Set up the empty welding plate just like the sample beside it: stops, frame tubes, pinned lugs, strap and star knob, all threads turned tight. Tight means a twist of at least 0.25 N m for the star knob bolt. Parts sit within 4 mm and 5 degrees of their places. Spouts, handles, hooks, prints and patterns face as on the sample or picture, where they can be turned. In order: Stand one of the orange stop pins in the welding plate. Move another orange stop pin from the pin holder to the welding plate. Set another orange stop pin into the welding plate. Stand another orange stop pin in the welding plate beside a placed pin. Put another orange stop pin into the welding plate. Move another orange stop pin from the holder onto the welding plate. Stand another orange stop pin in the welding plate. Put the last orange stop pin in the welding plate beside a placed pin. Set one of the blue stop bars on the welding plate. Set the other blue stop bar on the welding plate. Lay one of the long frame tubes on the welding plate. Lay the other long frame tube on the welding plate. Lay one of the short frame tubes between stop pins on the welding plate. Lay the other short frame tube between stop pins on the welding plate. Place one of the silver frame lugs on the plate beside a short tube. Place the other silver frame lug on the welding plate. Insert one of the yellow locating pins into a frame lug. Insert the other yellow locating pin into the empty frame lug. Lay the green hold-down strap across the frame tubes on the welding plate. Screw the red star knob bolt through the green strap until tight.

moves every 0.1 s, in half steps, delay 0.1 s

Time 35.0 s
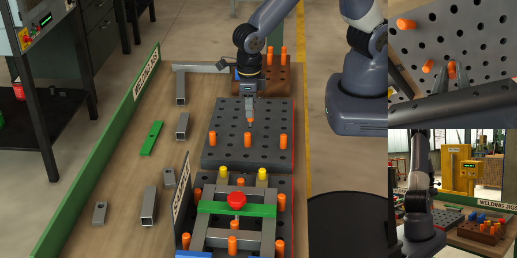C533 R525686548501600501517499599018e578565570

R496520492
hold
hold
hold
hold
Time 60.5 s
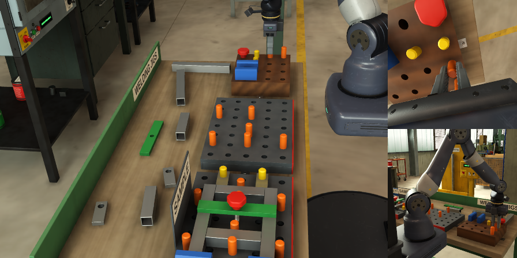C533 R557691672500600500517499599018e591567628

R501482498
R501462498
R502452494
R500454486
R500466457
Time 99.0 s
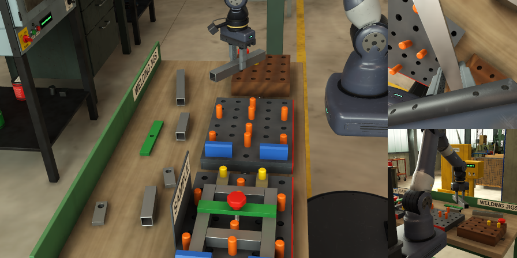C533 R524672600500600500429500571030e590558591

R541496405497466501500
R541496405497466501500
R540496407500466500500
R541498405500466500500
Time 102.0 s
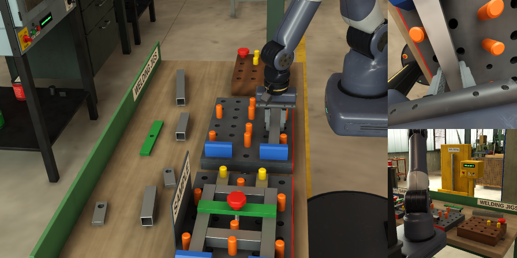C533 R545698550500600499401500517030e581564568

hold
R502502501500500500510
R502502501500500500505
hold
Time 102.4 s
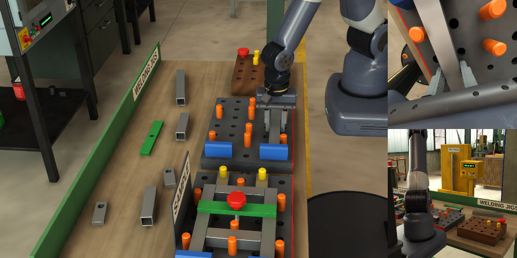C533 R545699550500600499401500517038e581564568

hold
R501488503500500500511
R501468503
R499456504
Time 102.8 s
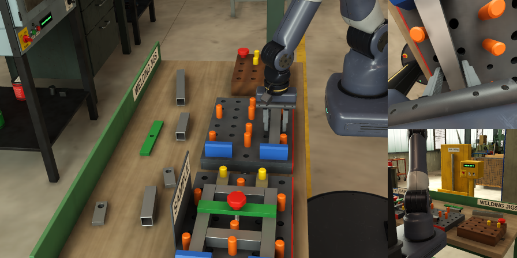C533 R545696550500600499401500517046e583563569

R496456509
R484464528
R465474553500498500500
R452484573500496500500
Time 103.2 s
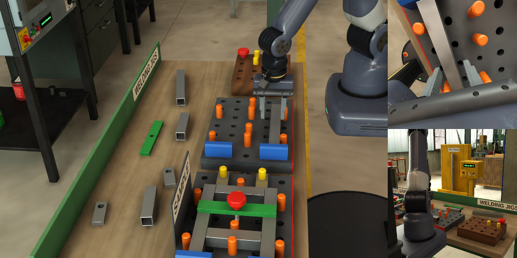C533 R542688554500600499401500517046e588560573

R445492584500494500500
R444496585502494501500
R441498586502496501500
R440498587502496501500
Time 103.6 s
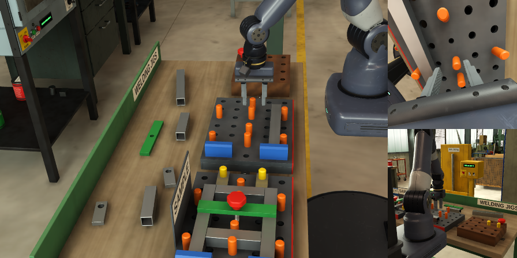C533 R530686572499600499401500513046e584561581

R439498589502496501500
R440498587500496500500
R441500586500494500500
R441500586502494501500
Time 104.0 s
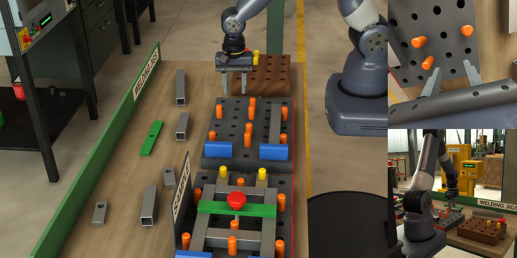C533 R515686594500600499400500509046e574566591

R441498586502496501500
R441498586502496501500
R441498586502496501500
R441498586502496501500
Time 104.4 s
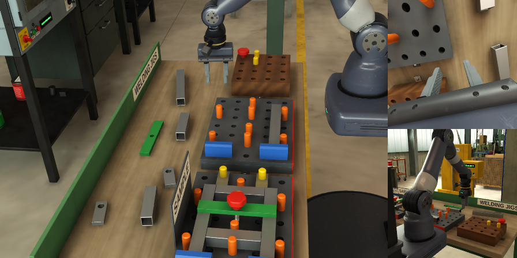C533 R503686610500600500400500506046e567570598

R442498584500496500500
R441498586500496500500
R442500589502494501500
R444502585
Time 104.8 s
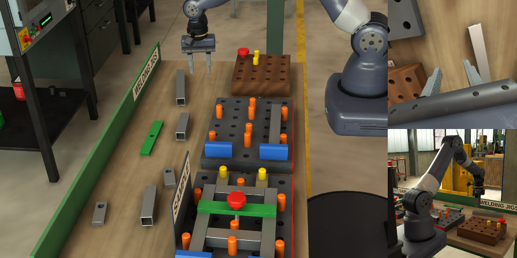C533 R488686632500600500400500501046e557582610

R442504584501496503500
R442514584499496502500
R446526579500496500500
R457534562502496501500
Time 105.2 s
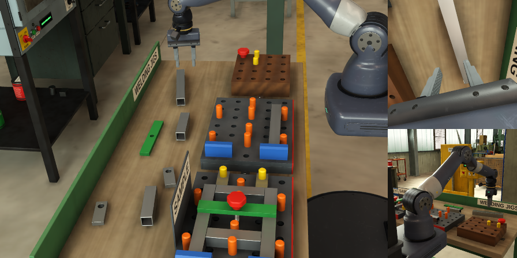C533 R477689648500600499400500499046e550593617

R474536536
R489526517
R497510505
R500500500
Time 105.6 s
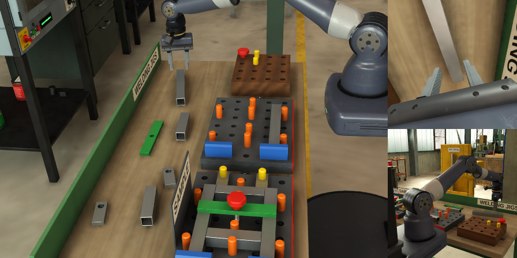C533 R472696656500600500400500497046e545606623

hold
hold
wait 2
R502498497
hold
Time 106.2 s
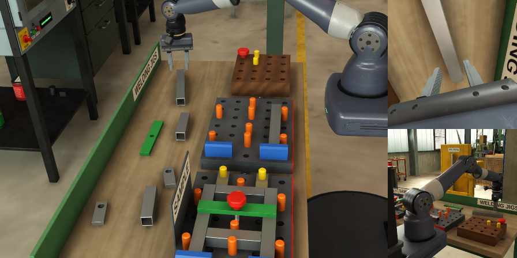C533 R472696655499600500400499497046e545606623

hold
hold
R503506481
R504518457
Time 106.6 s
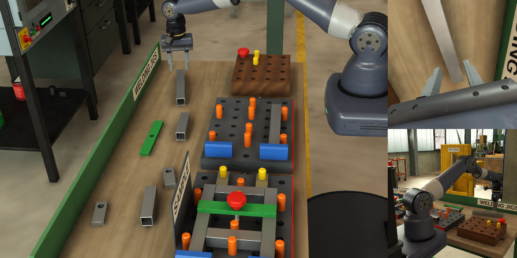C533 R472696655499600500400499498046e545606623

R505530438
R507538435
R505540456
R503536485500500500474
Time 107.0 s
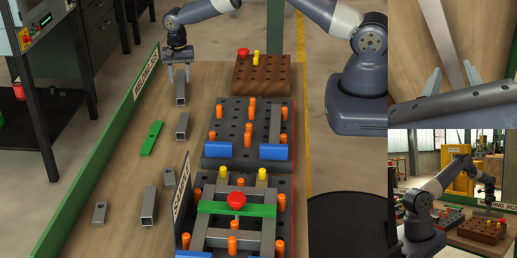C533 R473705641499600500400499497046e543604616

R503524499
R502510501
hold
hold
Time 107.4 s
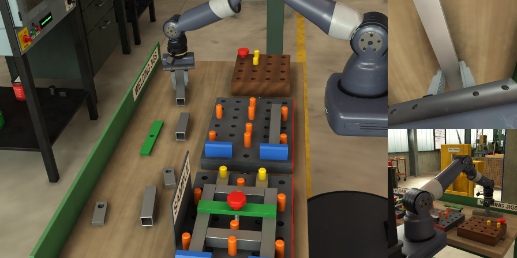C533 R473708641500600500400500497030e542606616

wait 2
R503480499
R502458497
R505428489500500500500
R514410476500502500500
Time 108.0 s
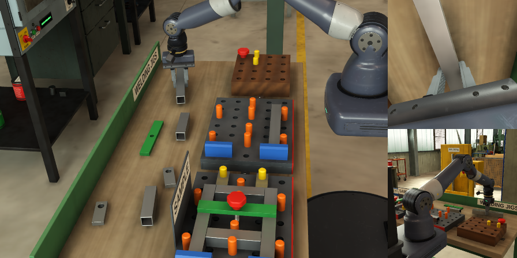C533 R473705641500600500400500497030e543603616

R520412456500504500500
R527426437500504500500
R533446424500504500500
R539462415500504500500
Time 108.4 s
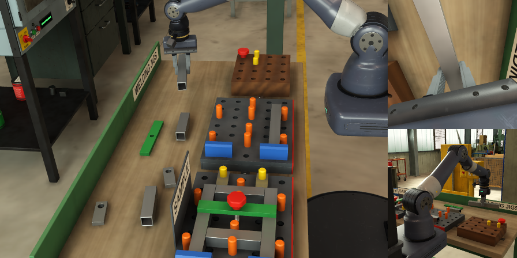C533 R478686630499600500400499500030e552586607

R539478411500506500500
R539488408500506500500
R540492407498506499500
R542494408498506499500
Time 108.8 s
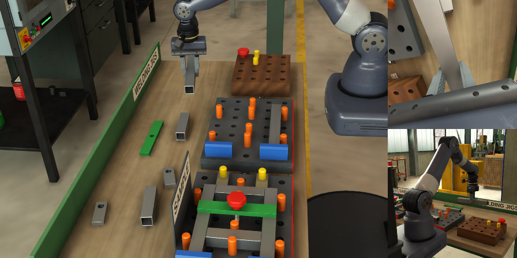C533 R486683609500600501400500505030e559577597

R541496409500506500500
R542496408500506500500
R542496408500506500500
R541496409500506500500
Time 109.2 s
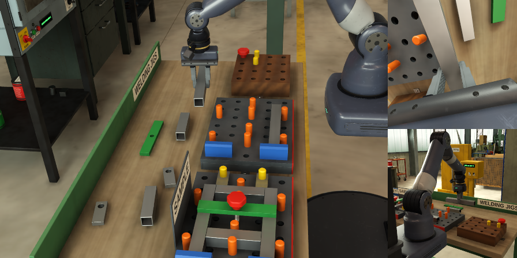C533 R494682589500600501400500510030e564572587

R541496409498506499500
R539498411498504499500
R539502411500504500500
R538504417500506500500
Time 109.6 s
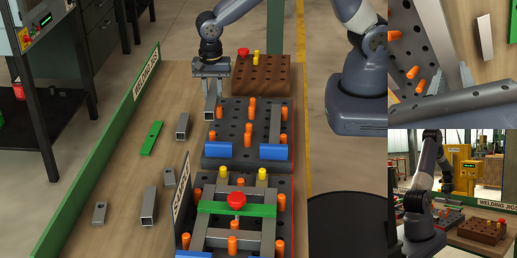C533 R503683568500600500401500514030e568570578

R528510439
R517512463
R508508484
R505498496499502502500
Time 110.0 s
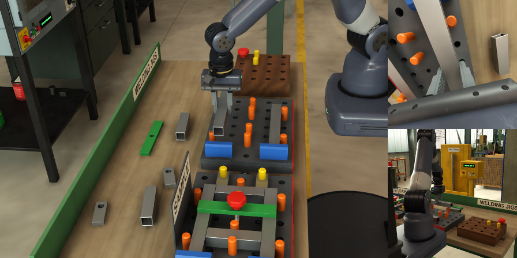C533 R508686557500600501401500516030e569570574

hold
R501494503500500500500
R501496503
hold
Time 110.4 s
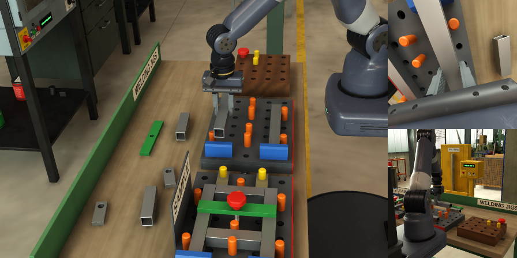C533 R508686556500600500401500517030e569570574

hold
hold
R502494504
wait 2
R503496502
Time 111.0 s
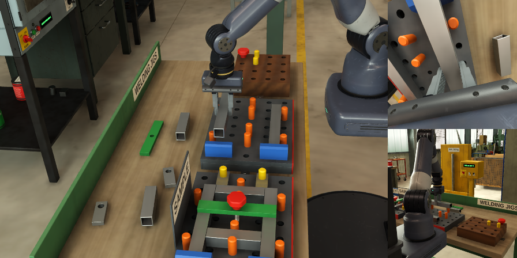C533 R508686556500600500401500517030e569570574

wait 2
R503512502
R504530505
R502542504
R502542501
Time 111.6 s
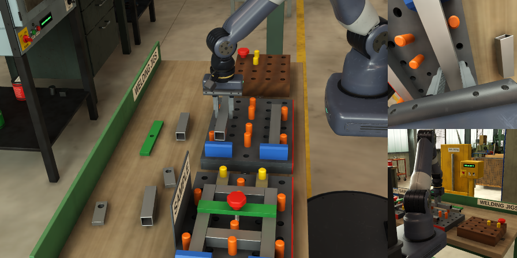C533 R508691557500600500401500517030e566573573

R500534500
R498520499
R500506500
hold
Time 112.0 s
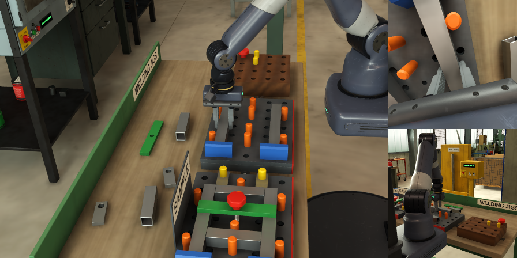C533 R508699556500600500401500517030e562576572

R502498501
hold
R502502501500500500510
R502502501500500500505
hold
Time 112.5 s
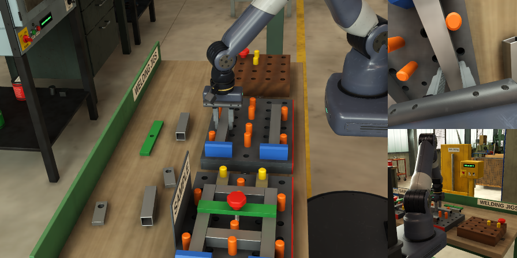C533 R508699556500600500401500517035e562576572

hold
R502494501498500499511
R502476501
R499454504
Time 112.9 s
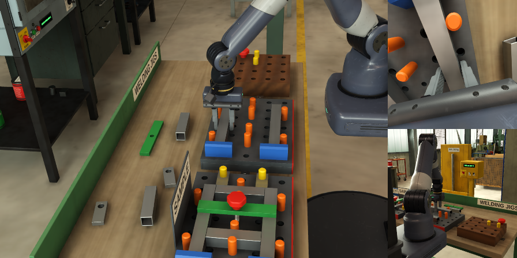C533 R508698556500600500401500517043e563575572

R485438516
R465434532
R444450549500498500500
R427472564500496500500
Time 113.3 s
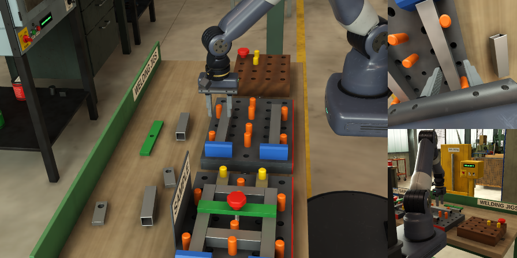C533 R504687560500600500401500517046e566572575

R418492570500496500500
R419508569502496501500
R426530561
R436548554499498502500
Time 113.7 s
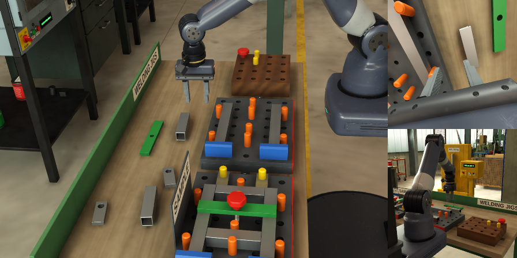C533 R484685576500600500401500513046e554581583

R461554534499498502500
R486546515
R498526503
hold
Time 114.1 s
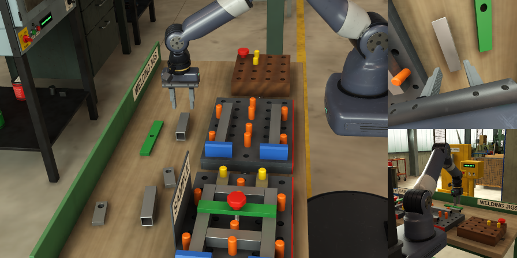C533 R477695582500600500401500512046e548589585

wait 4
R503498499
hold
hold
hold
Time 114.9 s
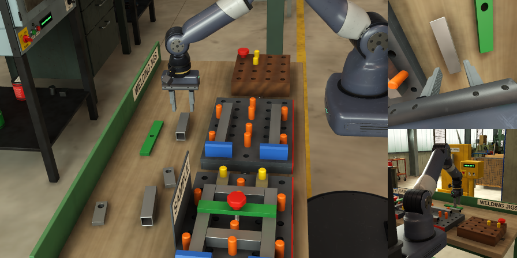C533 R477696582500600500401500513046e548589585

R502520501500498500500
R503544502
R503552502
R501544503500500500474
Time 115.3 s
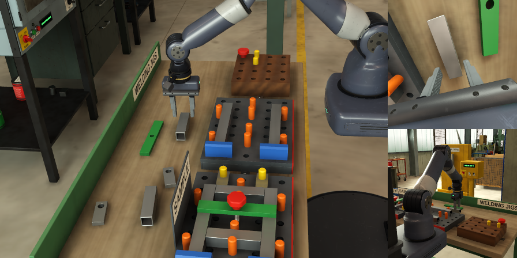C533 R477704582500600500401500512046e545593585

R502528501
R502510501
hold
R502500501
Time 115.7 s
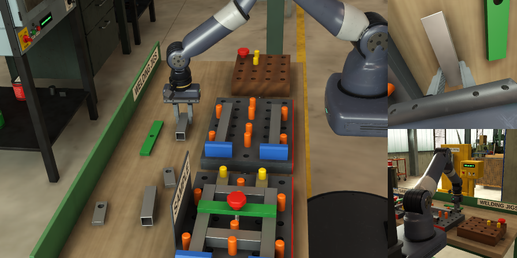C533 R477708582500600500401500512030e543595585

hold
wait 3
R502480501
R504456501500502500500
R514426500500508500500
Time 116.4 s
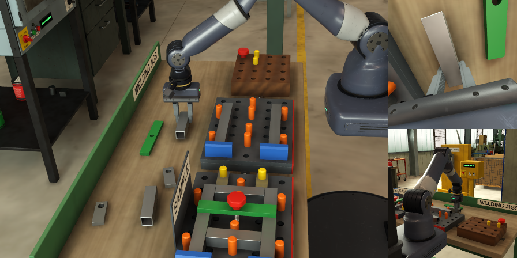C533 R477706582500600500401500512030e544595585

R530408498500518500500
R550410497500536500500
R568426495500550500500
R581450493500558500500
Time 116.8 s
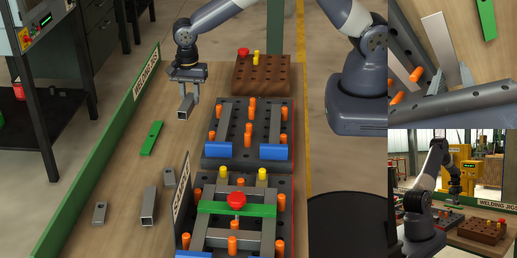C533 R487686581500600501407500537030e557578585

R585470494500562500500
R587486495498564499500
R588494493497566501500
R586496492499564502500
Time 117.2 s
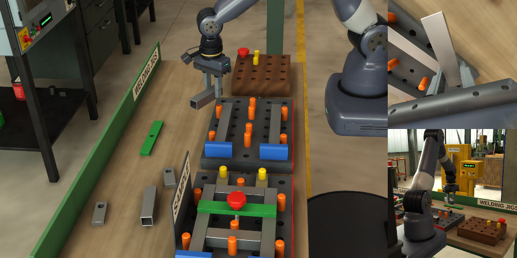C533 R506682579500600500435500576030e571568585

R586498492500564500500
R586500492500564500500
R586500492500564500500
R585502494498564499500
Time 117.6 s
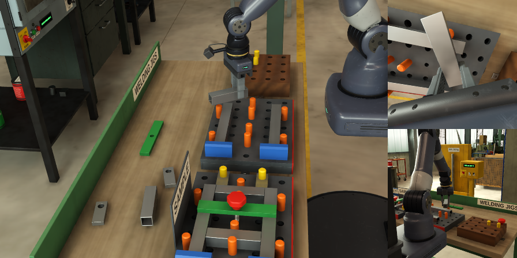C533 R522683578499600501473499596030e580562584

R580508495498560499500
R562512497500546500500
R540514498500530500500
R520510499500514500500
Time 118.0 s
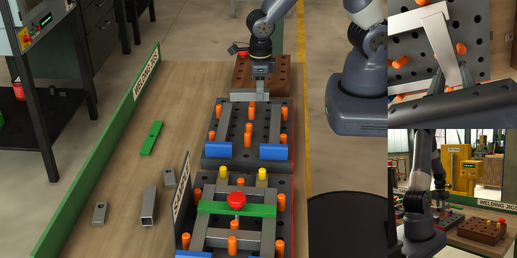C533 R538685576500600500513500599030e589558584

R506502499499504502500
hold
hold
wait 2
R501498503
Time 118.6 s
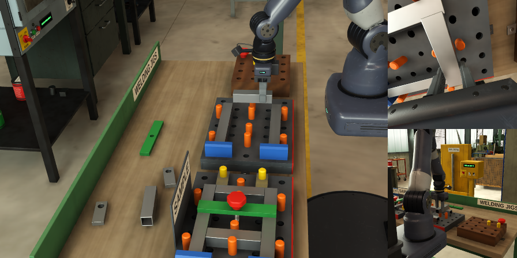C533 R539686576500600500517500599030e589558584

hold
R499498502
hold
hold
R502498501
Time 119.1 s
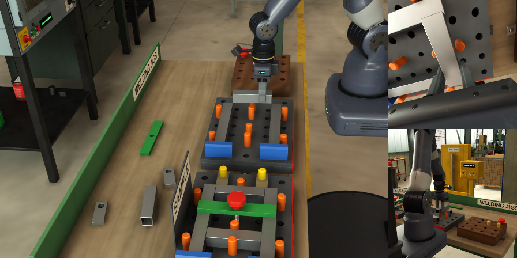C533 R539686576500600500517500599030e589558584

R502504501
R502512501502500501500
R501520503
R499524502
R499528502
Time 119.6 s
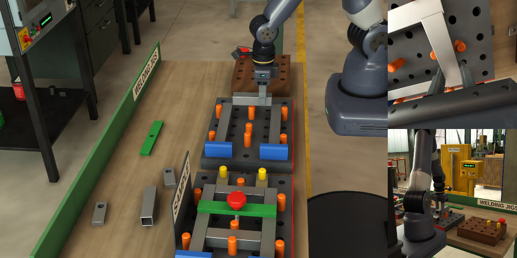C533 R539690576500600501517499599030e584560583

R502534501
R502532501
R500522500
R502512501
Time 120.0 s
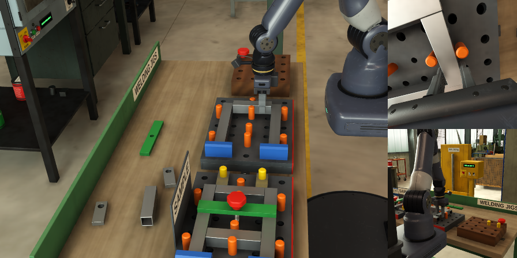C533 R539697576500600501517499599030e579563582

hold
R502500501
hold
hold
R501502503500500500510
